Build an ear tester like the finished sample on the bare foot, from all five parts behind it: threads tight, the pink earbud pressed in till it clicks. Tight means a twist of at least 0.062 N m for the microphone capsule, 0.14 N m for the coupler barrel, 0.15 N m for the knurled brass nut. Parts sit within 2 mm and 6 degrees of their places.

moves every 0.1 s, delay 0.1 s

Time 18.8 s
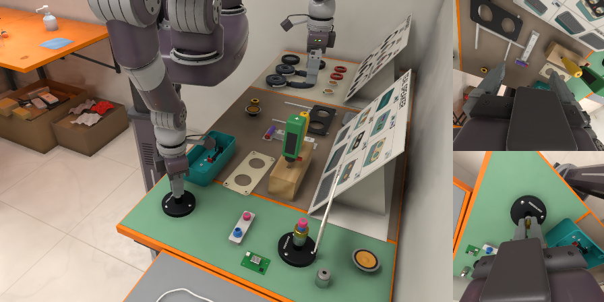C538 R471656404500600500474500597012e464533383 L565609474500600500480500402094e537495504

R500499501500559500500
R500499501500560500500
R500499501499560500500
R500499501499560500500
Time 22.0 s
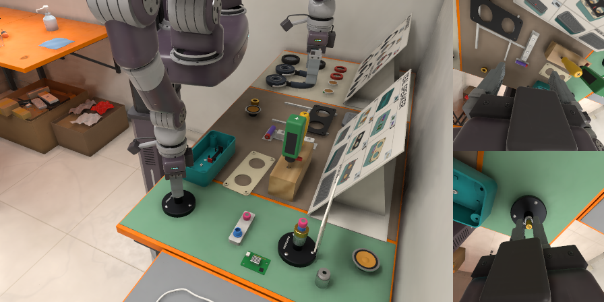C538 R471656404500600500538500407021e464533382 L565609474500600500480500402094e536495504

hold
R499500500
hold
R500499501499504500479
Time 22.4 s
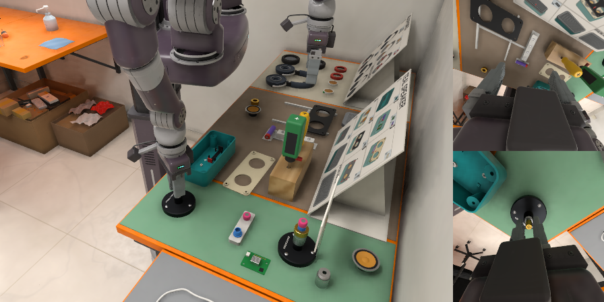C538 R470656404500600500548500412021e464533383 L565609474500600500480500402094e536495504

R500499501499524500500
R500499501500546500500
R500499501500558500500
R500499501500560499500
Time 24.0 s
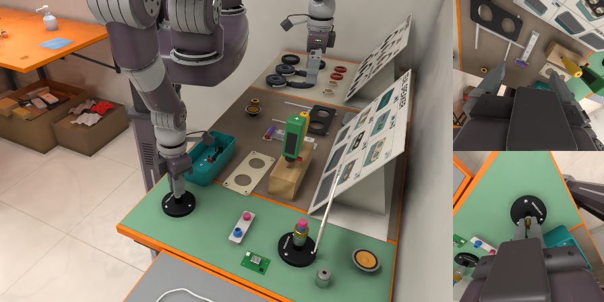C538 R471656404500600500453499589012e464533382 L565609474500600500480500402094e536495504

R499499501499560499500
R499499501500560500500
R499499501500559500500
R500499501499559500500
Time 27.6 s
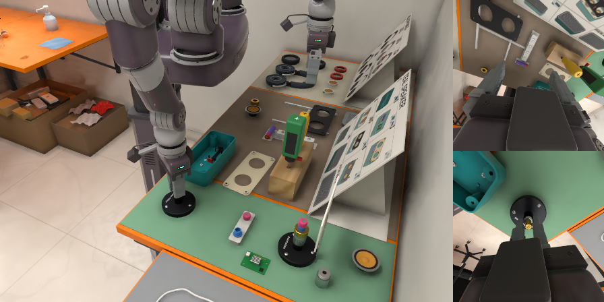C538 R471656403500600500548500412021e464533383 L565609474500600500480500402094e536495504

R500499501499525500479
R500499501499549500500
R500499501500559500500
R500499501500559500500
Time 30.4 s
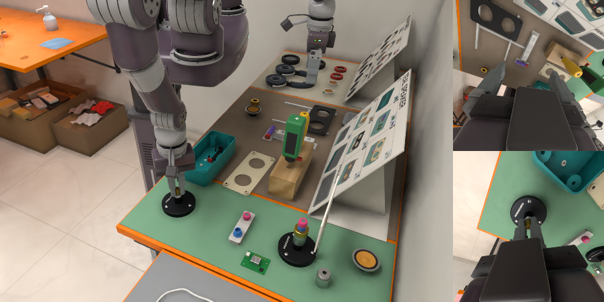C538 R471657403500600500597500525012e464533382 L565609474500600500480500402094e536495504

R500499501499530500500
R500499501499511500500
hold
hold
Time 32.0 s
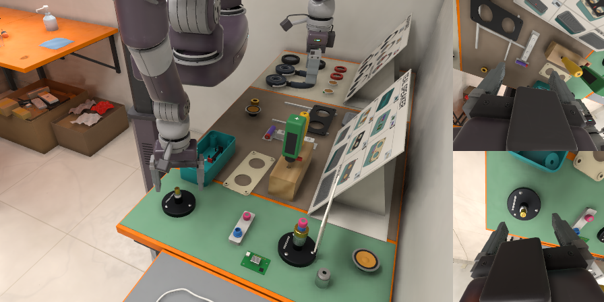C538 R474648399499600500600501509094e470525383 L565609474500600500480500402094e536495504

R540491457500459500500
R541494455500455499500
R539494456500452499500
R539494456500449499500
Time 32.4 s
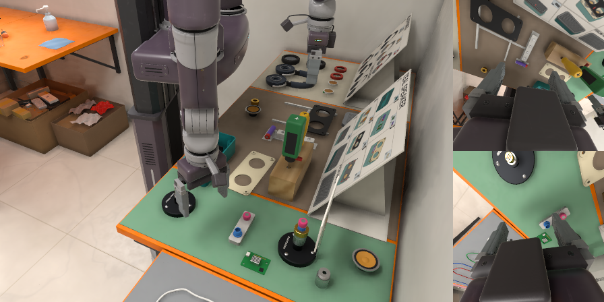C538 R491645380499600500575500566094e489518382 L565609474500600500480500402094e536495504

R539494456500448500500
R539494456499447500500
R541494456500447500500
R541494456500448500500
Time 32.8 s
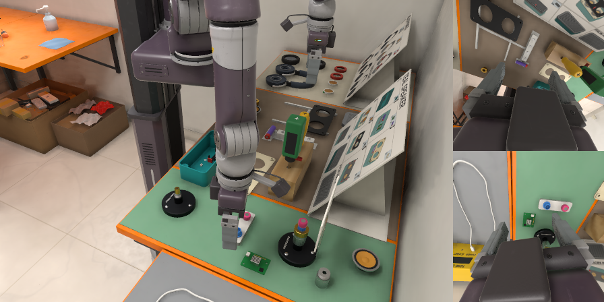C538 R507643361499600500508500600094e501518381 L565609474500600500480500402094e536495504

R540494457499450499500
R539494457499453499500
R541495458500457499500
R545497461500461499500
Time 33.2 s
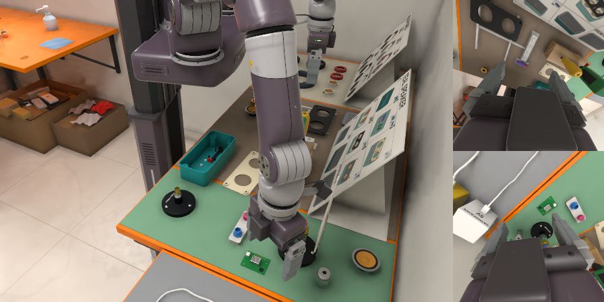C538 R527640340499600501433499575094e512527378 L565609474500600500480500402094e536495504

R549503470499469499500
R552510482499477499500
R547520492499486499500
R534532498
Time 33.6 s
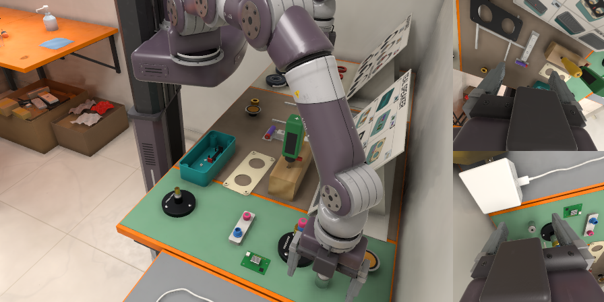C538 R546643330499600501412499547094e520539377 L565609474500600500480500402094e536495504

R520536501499499499500
R509532503
R502523503
R500516503
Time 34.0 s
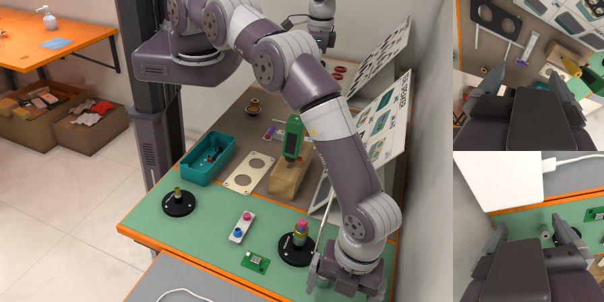C538 R554657330499600501411499545094e525557378 L565609474500600500480500402094e536495504

R500509502
hold
hold
R499499501
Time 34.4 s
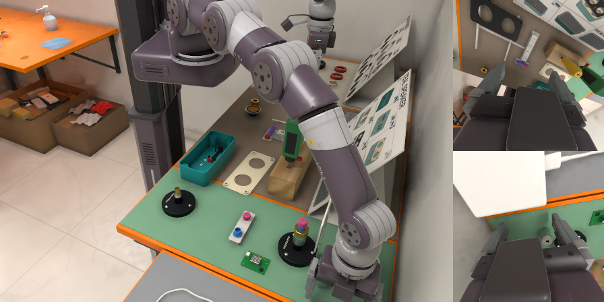C538 R554661330500600500411500545094e525562379 L565609474500600500480500402094e536495504

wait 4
R498498502
hold
hold
hold
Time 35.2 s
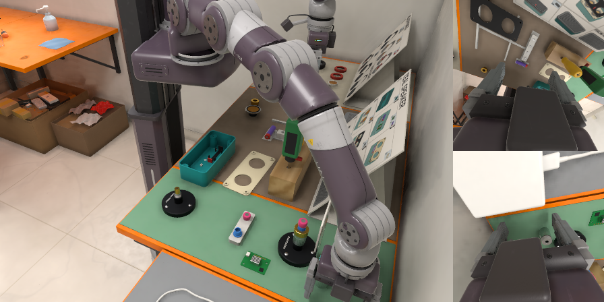C538 R553661331500600500411500545094e525562379 L565609474500600500480500402094e536495504

R499503504
R499508507
R501510511
R503509514
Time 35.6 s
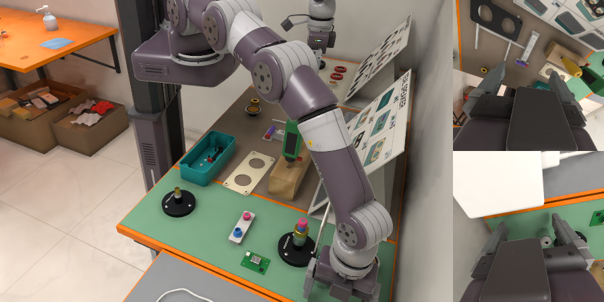C538 R553663332500600500411500545094e526562379 L565609474500600500480500402094e536495504

R505505516
R506501517
R506499517
R506498515
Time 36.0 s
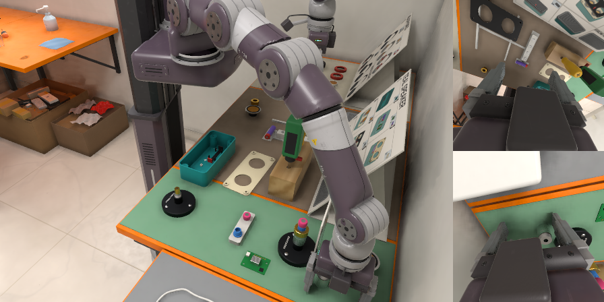C538 R556666339500600500411500545094e529560381 L565609474500600500480500402094e536495504

R505498511
R503498508
R500499505
hold
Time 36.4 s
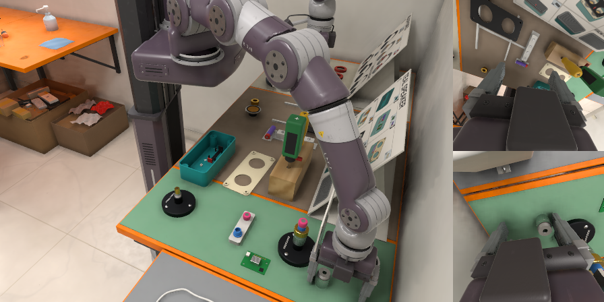C538 R558666343500600500411500545094e531558382 L565609474500600500480500402094e536495504

hold
R500498501500500500460
R500499501500500500460
R500499501500500500460
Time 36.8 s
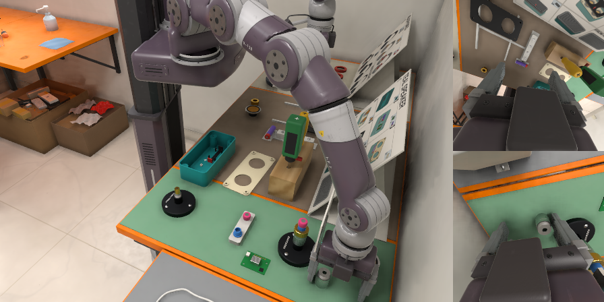C538 R558666343500600500411500545077e531558382 L565609474500600500480500402094e536495504

R499499501500500500460
R499499501500500499463
hold
R499498501
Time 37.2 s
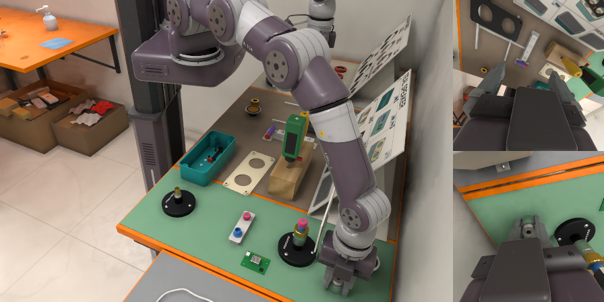C538 R558666343500600500411500545027e530558382 L565609474500600500480500402094e536495504

R498495497
R497489492
R496481485
R493473479
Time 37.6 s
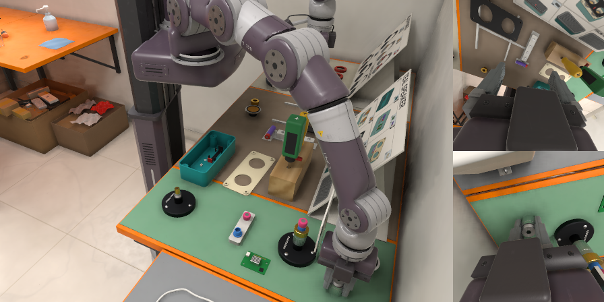C538 R558663340500600500411500545027e529557381 L565609474500600500480500402094e536495504

R489463475
R483456475
R471457483
R458464493500499501500
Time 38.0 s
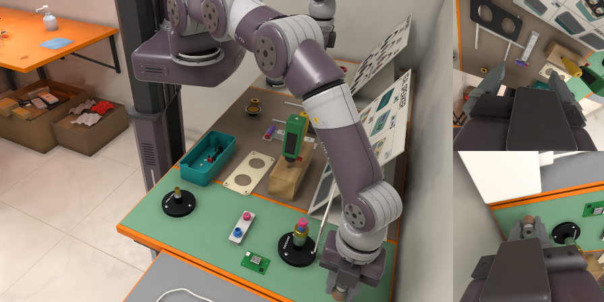C538 R553650331501600500411501545027e525550378 L565609474500600500480500402094e536495504

R451478509500492501500
R448491523500482501500
R450498535500472501500
R454500541500465501500
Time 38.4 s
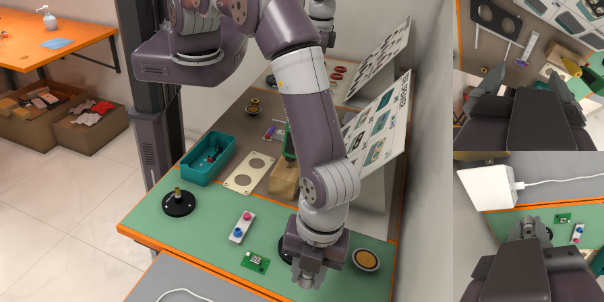C538 R534640333501600499406501533027e515532378 L565609474500600500480500402094e536495504

R457500545500460502500
R458501547501456502500
R458502548501451501500
R459502548501449501500
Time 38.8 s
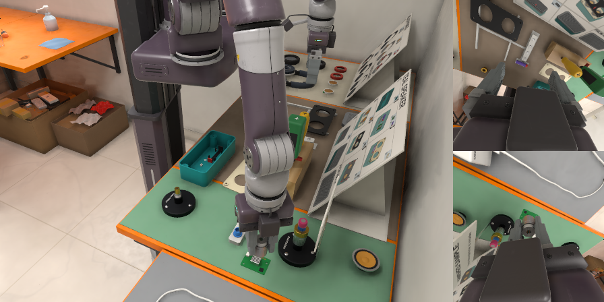C538 R513641353501600499406500467027e503519382 L565609474500600500480500402094e536495504

R459501548500448502500
R459501548500446502500
R460502548501447501500e474496500 Le500501500
R460502548501446501500e469499502
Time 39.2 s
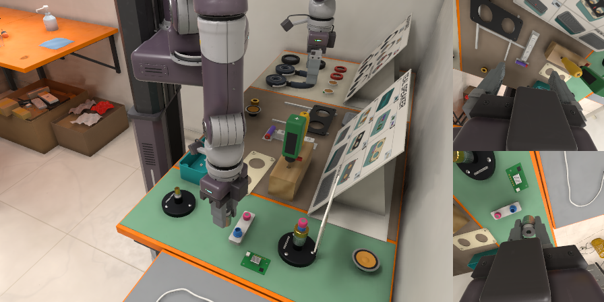C538 R498642371500600499448499415027e496516384 L565609474500600500480500402094e536495504

R459501546500448501500e465501504
R459501547500450501500
R463502544500454502500
R467504540500457502500
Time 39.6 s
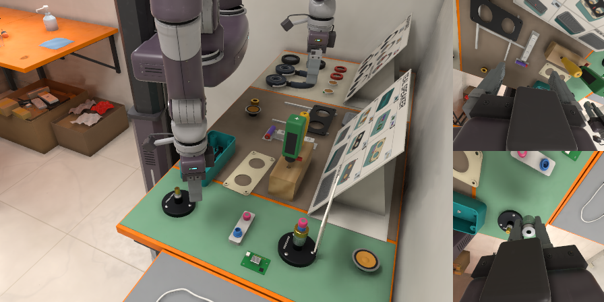C538 R480643393501600500530499405027e476517385 L565609474500600500480500402094e536496504

R476506530500462502500
R484508521501467501500
R492510512501477501500
R498509505500488501500
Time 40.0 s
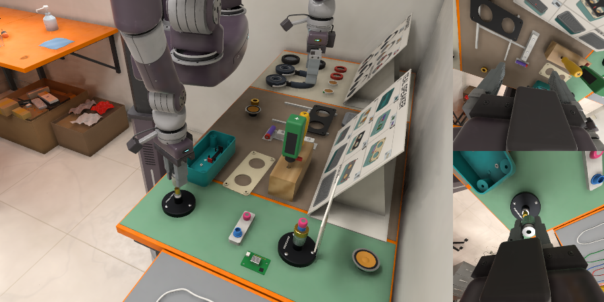C538 R471646403501600500571499430027e466521387 L565609474500600500480500402094e536496504

R500505502
R500501501500498500500
hold
hold
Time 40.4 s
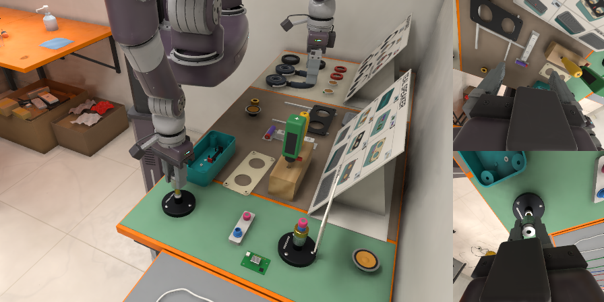C538 R470649404500600500579500438027e465524386 L565609474500600500480500402094e536496504

hold
R500501501
R500503501
R500503501
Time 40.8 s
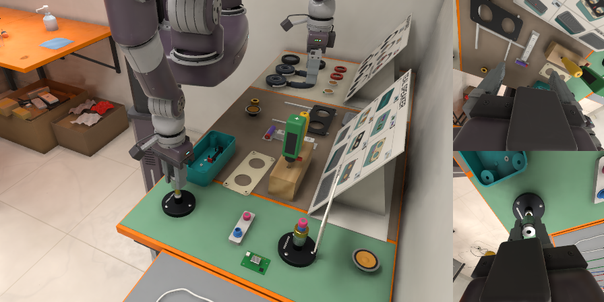C538 R470650404500600500579500439027e465525385 L565609474500600500480500402094e536496504

R500503501
R500504501
R500504501
R500503500
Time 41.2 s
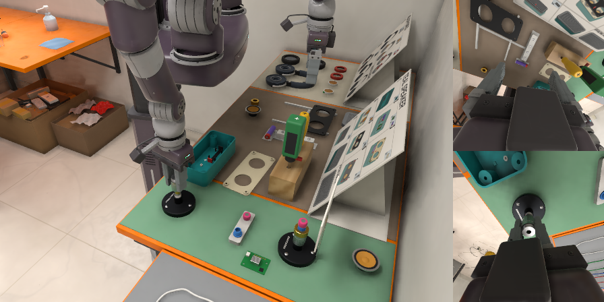C538 R470651404500600500579500439027e464527385 L565609474500600500480500402094e536496504

R500503501
R500504501
R500504501
R500503501
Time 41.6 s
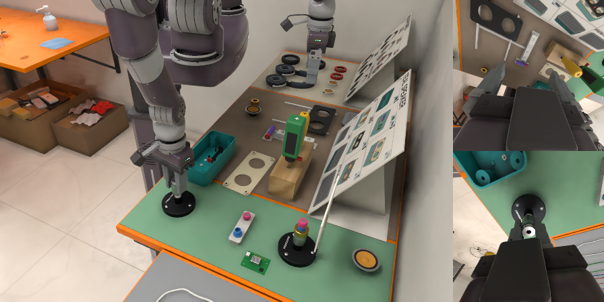C538 R470654404500600500579500439027e464530384 L565609474500600500480500402094e536496504

R500503501
R500504501
R500504501
R500503501
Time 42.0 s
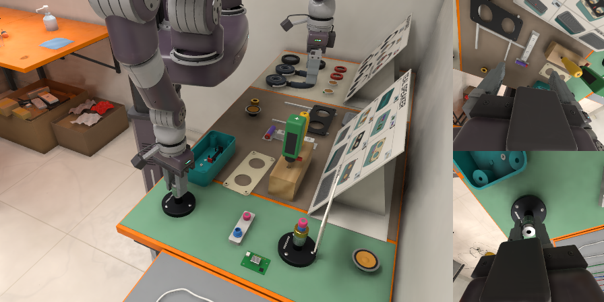C538 R470656404500600500579500439027e464532383 L565609474500600500480500402094e536496504

R500503501
hold
R500499501
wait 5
R500499502500525500500
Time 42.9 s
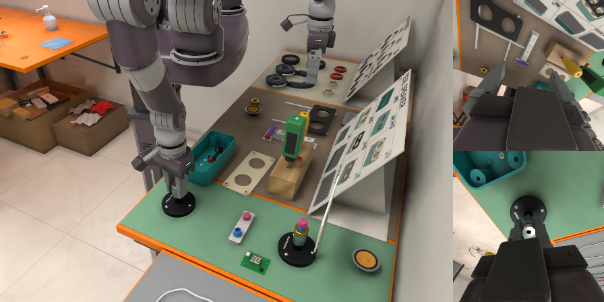C538 R470657403500600500579500439027e464533383 L565609474500600500480500402094e536496504

R500499502500549500500
R500499502500559499500
R500499502500559499500
R500499501500559500500
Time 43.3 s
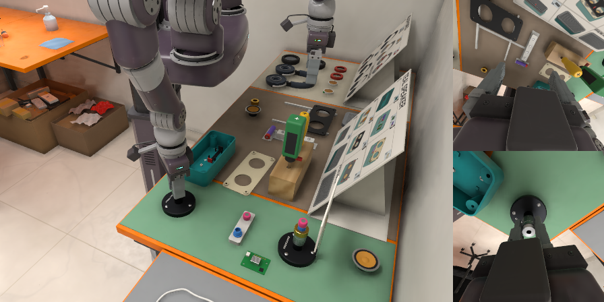C538 R470657403500600500532500405027e464533383 L565609474500600500480500402094e536496504

R500499501500560500500
R500499501500560500500
R500499501500559500500
R500499501499559500500
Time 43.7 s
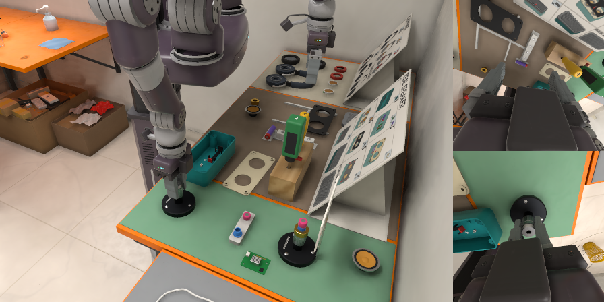C538 R470657404500600500446500416027e464533383 L565609474500600500480500402094e536496504

R500499501499560500500
R500499501499559499500
R500499501499560499500
R500499501500559500500
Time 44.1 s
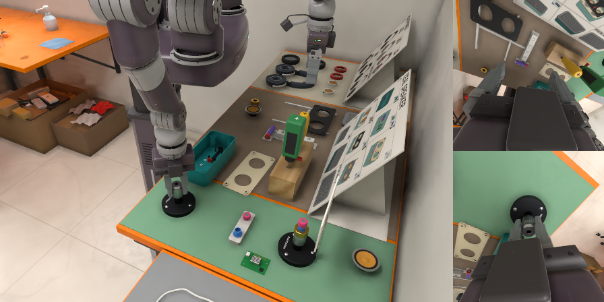C538 R471657404500600500401500489027e464533384 L565609474500600500480500402094e536496504

R500499501500560499500
R499499501500560499500
R499499501500561499500
R499499501500560500500
